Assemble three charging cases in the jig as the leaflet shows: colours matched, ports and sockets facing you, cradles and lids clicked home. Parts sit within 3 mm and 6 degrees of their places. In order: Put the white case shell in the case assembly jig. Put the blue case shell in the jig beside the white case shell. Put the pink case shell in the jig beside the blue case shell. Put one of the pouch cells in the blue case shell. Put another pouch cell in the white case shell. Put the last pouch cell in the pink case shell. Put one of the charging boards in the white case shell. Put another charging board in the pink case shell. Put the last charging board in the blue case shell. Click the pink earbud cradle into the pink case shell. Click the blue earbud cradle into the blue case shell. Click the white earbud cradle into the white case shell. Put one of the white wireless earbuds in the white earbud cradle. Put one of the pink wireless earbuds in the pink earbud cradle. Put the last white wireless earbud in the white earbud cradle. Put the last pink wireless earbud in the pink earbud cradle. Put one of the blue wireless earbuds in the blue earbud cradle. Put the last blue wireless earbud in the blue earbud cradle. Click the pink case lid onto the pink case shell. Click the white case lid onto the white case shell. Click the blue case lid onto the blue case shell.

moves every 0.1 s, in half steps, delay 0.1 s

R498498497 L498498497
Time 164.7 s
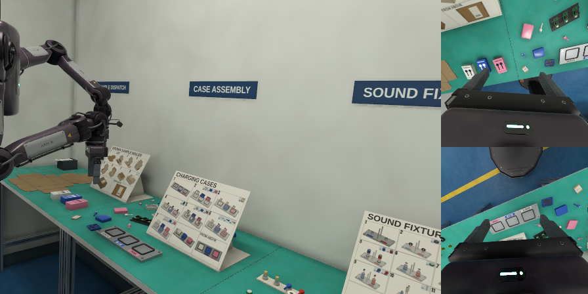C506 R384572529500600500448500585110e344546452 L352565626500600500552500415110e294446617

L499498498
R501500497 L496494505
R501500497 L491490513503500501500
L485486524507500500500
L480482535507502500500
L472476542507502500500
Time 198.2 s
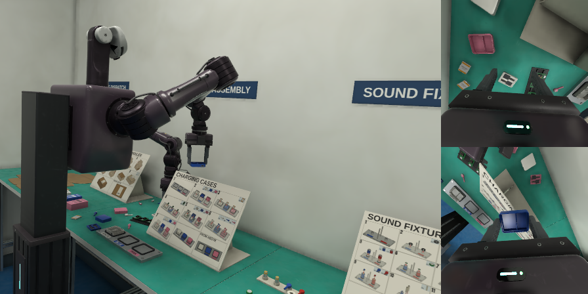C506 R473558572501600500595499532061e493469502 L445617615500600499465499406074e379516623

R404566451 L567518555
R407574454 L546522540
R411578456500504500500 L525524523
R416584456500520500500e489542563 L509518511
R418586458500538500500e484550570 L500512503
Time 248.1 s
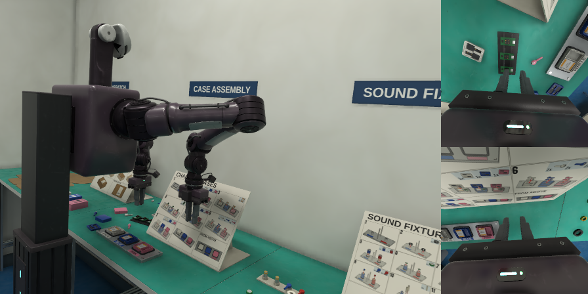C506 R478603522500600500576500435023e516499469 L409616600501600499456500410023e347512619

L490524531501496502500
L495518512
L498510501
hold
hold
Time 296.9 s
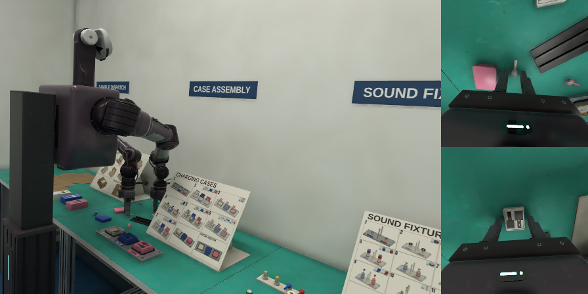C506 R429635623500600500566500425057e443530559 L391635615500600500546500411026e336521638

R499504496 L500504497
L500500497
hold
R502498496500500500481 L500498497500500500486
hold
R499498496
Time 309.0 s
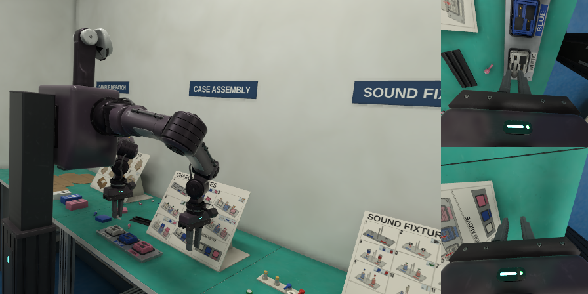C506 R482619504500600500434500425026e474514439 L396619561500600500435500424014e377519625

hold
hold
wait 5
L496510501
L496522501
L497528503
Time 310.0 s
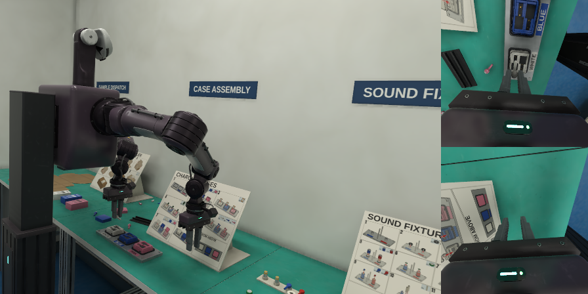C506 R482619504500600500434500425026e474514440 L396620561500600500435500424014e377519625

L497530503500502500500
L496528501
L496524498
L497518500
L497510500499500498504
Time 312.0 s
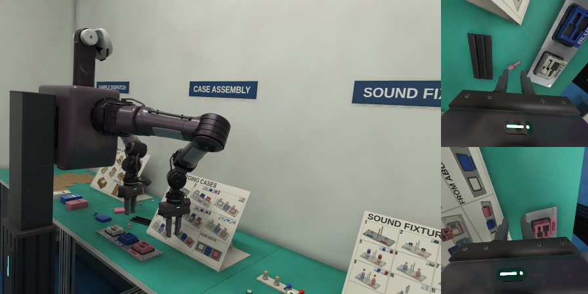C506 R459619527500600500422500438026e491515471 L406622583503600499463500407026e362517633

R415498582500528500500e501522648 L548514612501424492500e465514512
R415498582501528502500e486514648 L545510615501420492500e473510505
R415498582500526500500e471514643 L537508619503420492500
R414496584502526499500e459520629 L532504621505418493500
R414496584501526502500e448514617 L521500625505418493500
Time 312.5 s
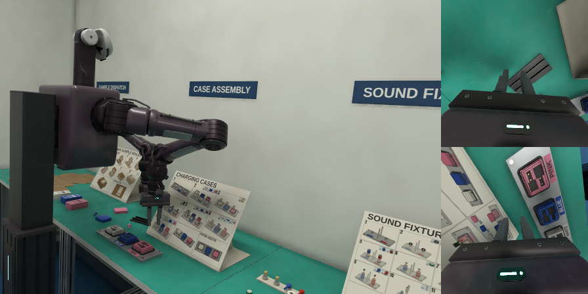C506 R436619551500600499409500459026e490520512 L420625616509599504536500407026e353519636

R417496581501524502500e436494615 L510494627506422492500
R418496580500522500500e429486607 L494490624506424495500
R421500577500518500500e428500587 L482484622507428496500
R432506565502514499500e436514564 L471480619507436496500
R447512549503510500500e446520545 L463478612506444498500
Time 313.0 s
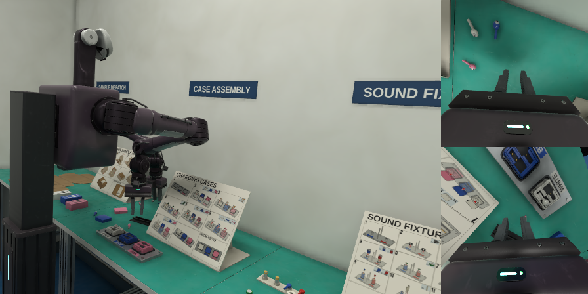C506 R413618574500600499402500480026e472520543 L421624652507599515590500457026e350521637

R465518530501506502500 L459482596504456499500
R482522516501504502500 L461490577506468500500
R494518505 L469502553503484500500
R499510498 L481510533
L489510515501500502500
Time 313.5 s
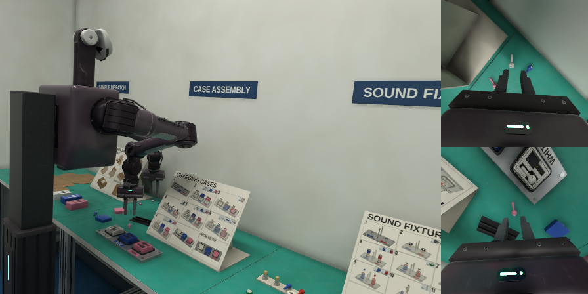C506 R404623583500600500401500486026e462525550 L410621677502598520600500493026e347522637

L496508501
hold
hold
hold
L500498497
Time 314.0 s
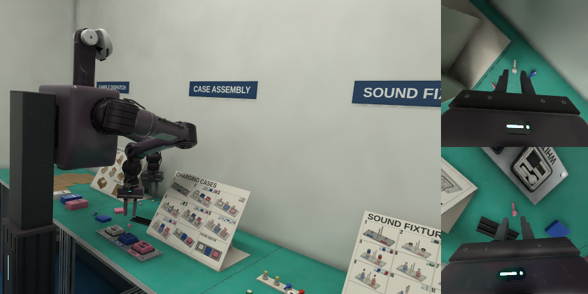C506 R404624583500600500401500486026e462525550 L409624679501598521600500493026e347523637

hold
R502500496
R503500495
hold
R500498497
hold
R500500497
R500510497500498500500 L500508497500498500500
R500524500500494500500 L500522497502496499500
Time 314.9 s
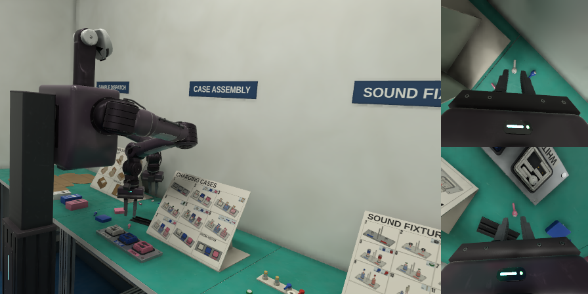C506 R404624582500600500401500486026e463525549 L409624679501598521600500493026e347523637

R500532500500494500500 L500532497502496499500
R500536500500494500500 L500536497500496500500
R500534500 L500534497e515532487
R500530497 L499528496e512528489
R499520498 L499520496
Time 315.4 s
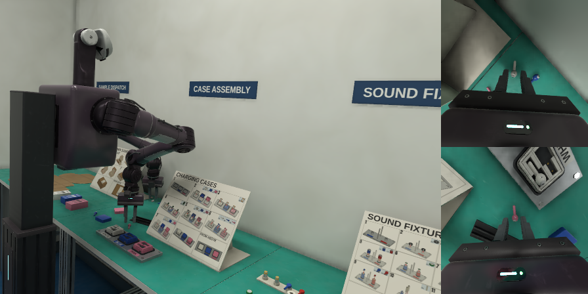C506 R404633583500600500402500482026e461530550 L409633679501598521600500496026e350529635

R500512497 L500510497
L499504496
R500500497
hold
R500500497500500500486 L499496498500500500486
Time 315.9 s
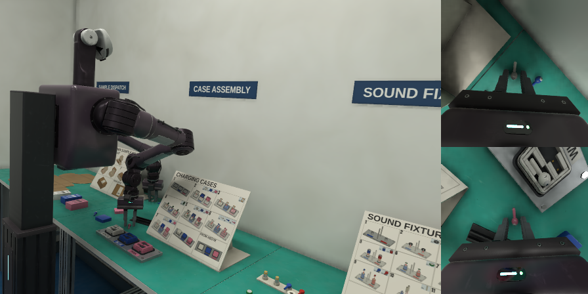C506 R404636583500600500402500481026e460532550 L409636679501598521600500496026e351531634

hold
hold
hold
hold
hold
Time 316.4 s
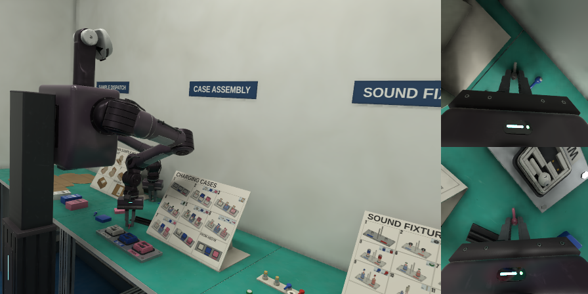C506 R404636583500600500402500481013e460532550 L409636679501598521600500496014e351531634

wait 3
L499498496
L500496494
L500496494
hold
hold
R499488498 L499488496
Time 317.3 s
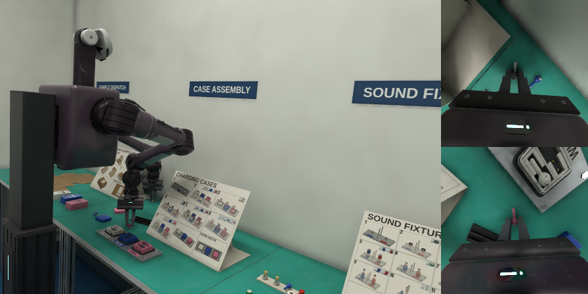C506 R404636583500600500402500481013e460532550 L409636679501598521600500496013e351531634

R500474497 L499474496
R505458490500496500500e511472501 L502454487500504500500
R513444481500490500500e524458495 L509440471500512500500
R532442461500474500500 L519432446500536500500
R552450438500456500500 L529434421500562500500
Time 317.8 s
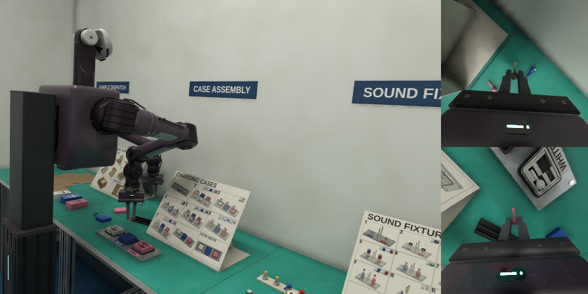C506 R406626580500600500403500475013e463526549 L411625674503598520599500488013e347526637

R569466421500442500500 L534440409500578500500e478460508
R578482413500434500500 L533450404500584500500e484464506
R581492410500442500500 L530460407500586500500e490472504
R580498409500456500500 L527466413500588500500e501476502
R581504410500476500500 L525468417498588501500
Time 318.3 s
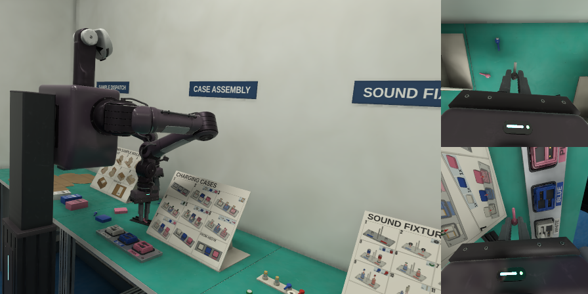C506 R427619558500600500429500429013e482514531 L420611650517598513562500422013e339516639

R581506410e551498367 L522470419498588501500
R581502410e538500352 L521474421500588500500
R580500406499500498500 L518476420500588500500
R577494403 L515476423500588500500
R569488403 L512478426499586498500
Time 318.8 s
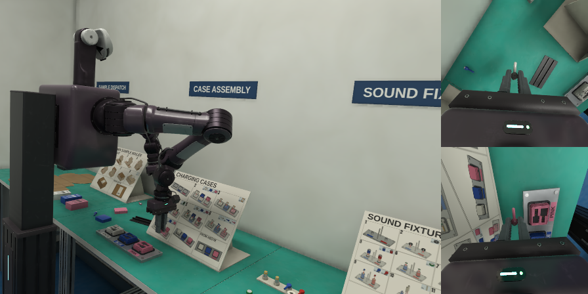C506 R450620533500600500434500425013e494511493 L426604628520598496482500402013e342510639

R557484407 L509478434499580498500e537476491
R548484413 L505480439500574500500
R545486415 L505482442500572500500
R543488415498500501500e404530369 L503484439500576500500
R540494415e406516399 L501482438500580500500
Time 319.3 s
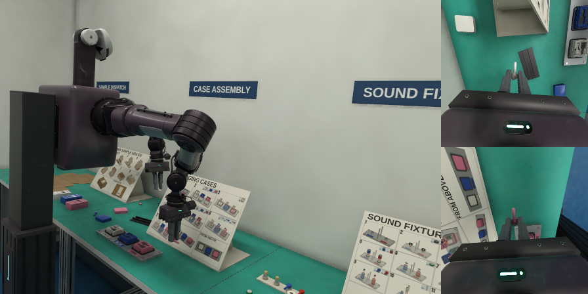C506 R465616508500600501434500425013e479513446 L429598610512598483419500441013e351504637

R534504423e429494437 L497480433500584500500
R525512441e458484465 L493480432500586500500
R515514468e485488489 L487480434500588500500
R505514488 L480482435498588501500
R500506497500500497500 L475484435498586501500
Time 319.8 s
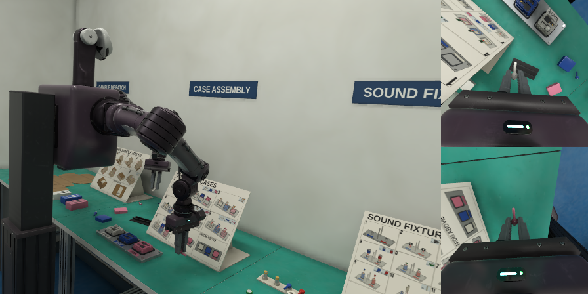C506 R473619493499600500434500425013e462513429 L428593591495598480402500520013e365496631

L466486437499586498500e541464464
L453488440499588498500
R497498500 L441494445500588500500
L434504452500588500500
L432518456500588500500
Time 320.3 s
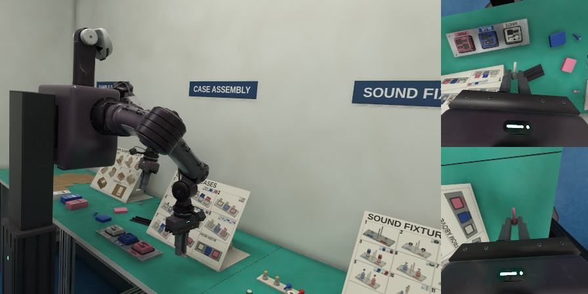C506 R473619493500600500434500425013e462513429 L416591574482598490451499587013e376486621

L433530457499588498500
L436542455498586501500e549498452
L445558450500586500500
L455568449500580500500
L467568457500566500500e559552446
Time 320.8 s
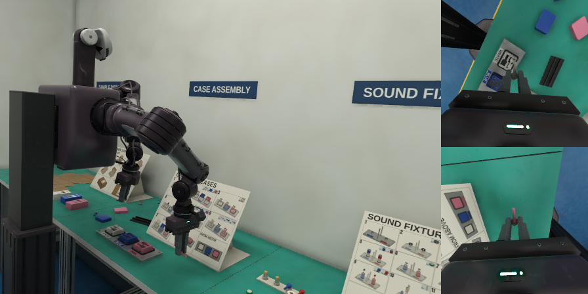C506 R473619493500600500434500425013e462513429 L400603561480598507533500594013e388485609

L478562469499550498500e540566467
L487548482499534498500e524564485
L492534491499520498500e512552495
L496520495500510500500e504536507
L497508500e500522506
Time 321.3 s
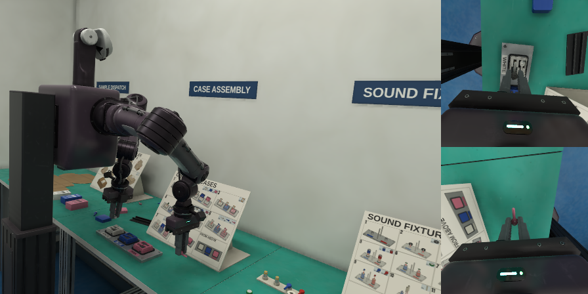C506 R473619493500600500434500425013e462513429 L396617555484598514565500576013e399501601

L499502498
hold
hold
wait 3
R494498502 L495500504
R495498504
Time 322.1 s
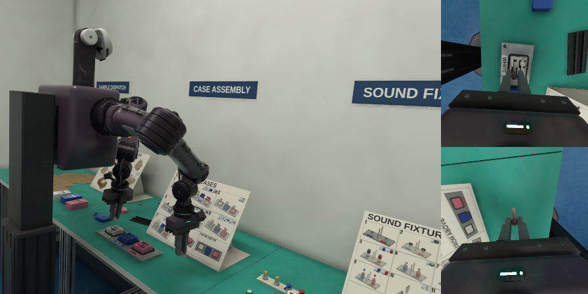C506 R473619493500600500434500425013e462513429 L396618555484598514565500576013e399504601

hold
hold
L497500500
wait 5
L497500500
L499510498e501512502
L502522496499502498500e500532506
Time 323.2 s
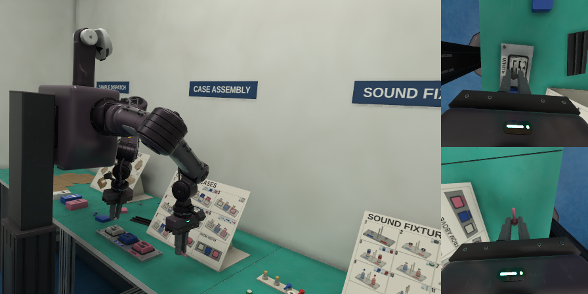C506 R473619493500600500434500425013e462513429 L396618555484598514565500576013e398504602

L502528496e498546507
L500530497500502500500e497548505
L500530500e497542503
L499526498e497532503
L497516500e494528505
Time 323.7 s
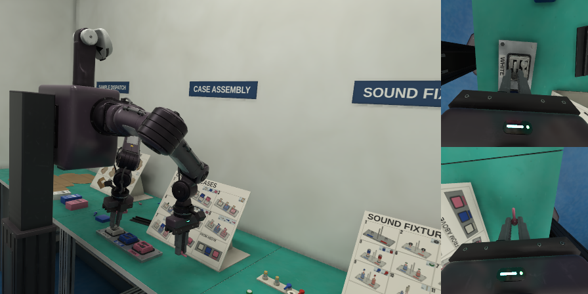C506 R473619493500600500434500425013e462513429 L396627554484598514566500575013e398515603

L497510500500500500504e494520508
Le497512503
hold
hold
hold
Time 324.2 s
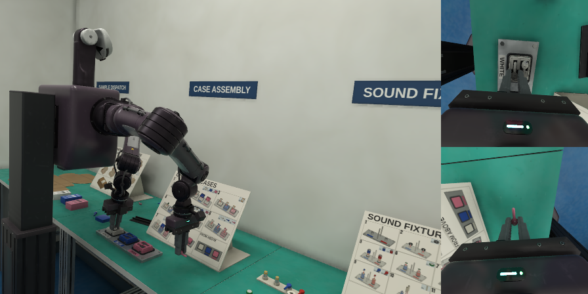C506 R473619493500600500434500425013e462513429 L396629554484598514566500575017e397519604

hold
hold
hold
R491498508 L497488500
R486496520 L497476503500500500508
R479494537 L494462511499500498500
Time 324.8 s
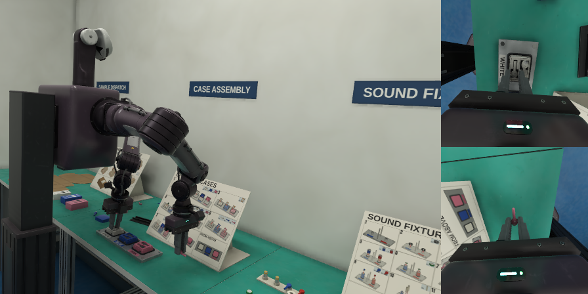C506 R472619495500600500434500425013e463513430 L396627554484598514566500575017e397519605

R469494556 L490452525
R455492576 L479458555497500497500
R446492590 L470472584495500494500
R438490599 L465484603493500492500
R431488597 L460490612492500491500
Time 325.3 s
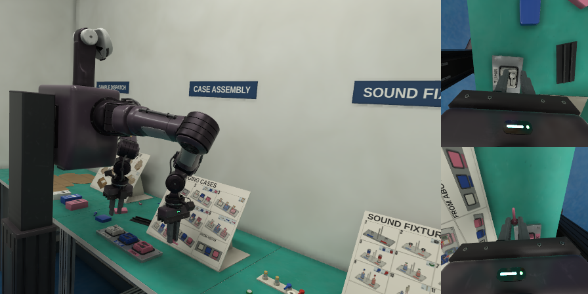C506 R461618514500600500434500425013e481514449 L392617569488599511567500575025e386509618

R427484577 L460492615491500489500
R427482553 L460490612491500489500
R438494530501500502500 L462488605492500491500
R452508512 L467488596493500492500
R474518504 L475502581495500494500e376514510
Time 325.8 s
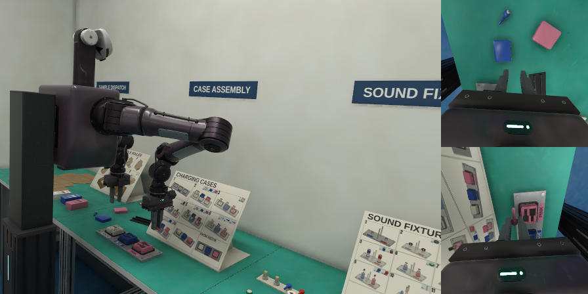C506 R443615530500600500435500424013e493517483 L381614600497600502567500575025e346498637

R493520501 L480516562496500495500e400538505
R499514498500500500500 L485522537e448540501
L493522514e480528501
L498514501e501514502
hold
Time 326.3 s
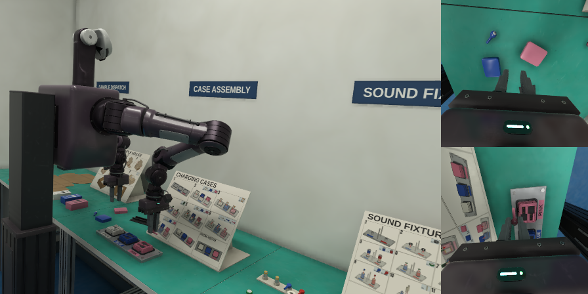C506 R441619531500600500434500424013e493520488 L377619612500600500566501575025e324505638

hold
hold
hold
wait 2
L502498496
hold
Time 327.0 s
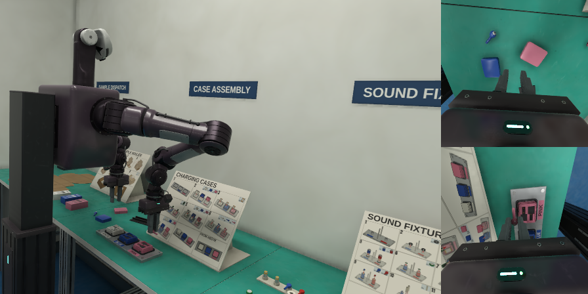C506 R441619531500600500435500424013e493520487 L377619612500600500567500575025e324505638

hold
L499500498
hold
B497500500
B489500500
B481500500
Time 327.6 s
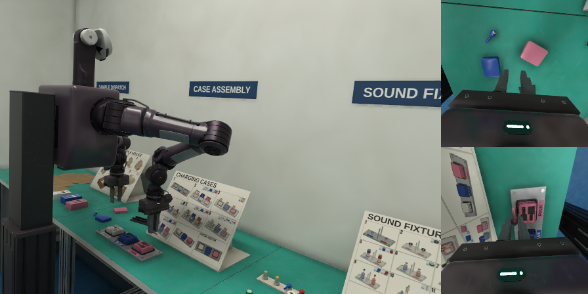C506 R441619531500600500434500424013e493520487 L377619612500600500567500575025e324505638

B481499500
hold
hold
hold
hold
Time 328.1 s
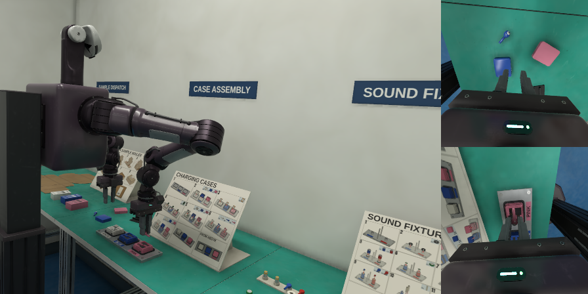C506 R436618524500600500435501424013e489520482 L372619605500600500566500575025e320505633

hold
hold
hold
hold
hold
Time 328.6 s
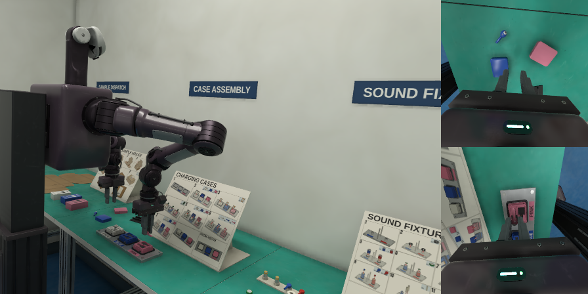C506 R436618525500600500435500424013e489520482 L373619607500600500567500575025e320505633

hold
L504498507
R497498497 L507496518e494508500
L516496537e487522501
L523496557e483526499
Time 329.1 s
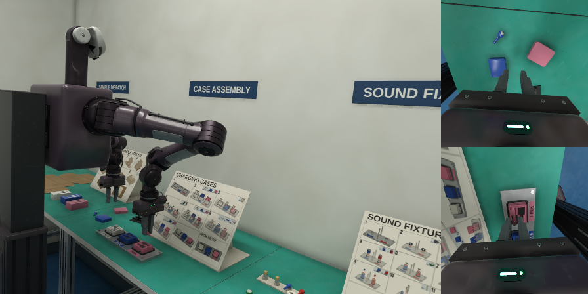C506 R437619525500600500434500424013e489520482 L374619609500600500567500575025e320506633

L532498579e496526501
L539498593
L544494602
L545494607502502499500
L542496606502510499500
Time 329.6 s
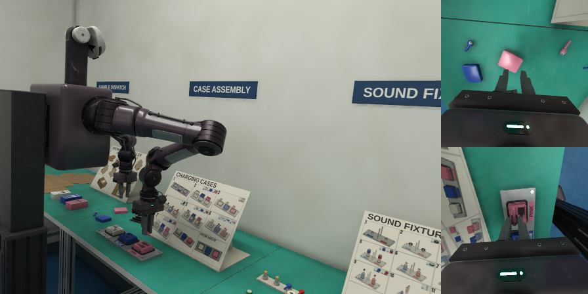C506 R437619526500600500434500424013e489520482 L384618632499600499566501575025e321510634

L539500602500518500500
L534508587500530500500
L528514571502538499500
L518518548502532499500
L508520527503520500500
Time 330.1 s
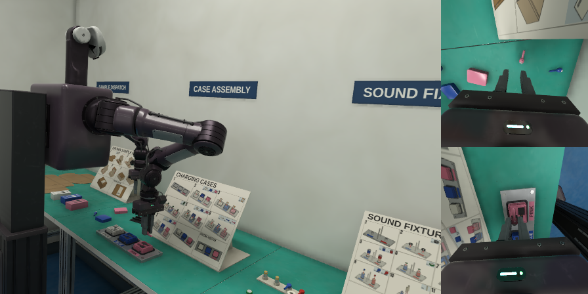C506 R437619526500600500434500424013e489520482 L395620658500600499581501558025e336511634

L505514512
L500508503
L497504497500500500500
hold
hold
